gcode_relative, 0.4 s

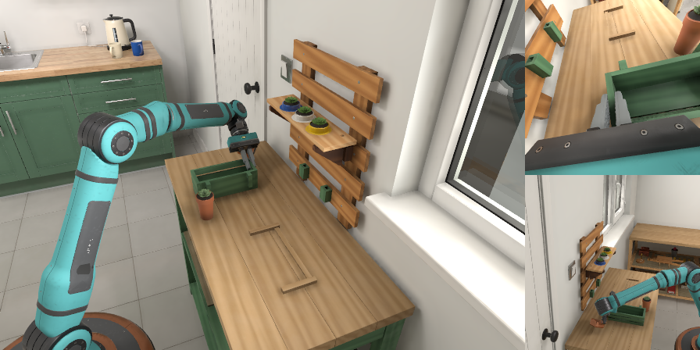R 816 103 72, -20 -76 -62, -97 25 0, 11. Base. Camera 154 -843 767, 51 67 -54, 80 -61 0

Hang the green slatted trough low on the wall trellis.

G91 G1 X18.6 Y47.8 Z42.6 A-0.1 B-0.3 C8.7 S0.5
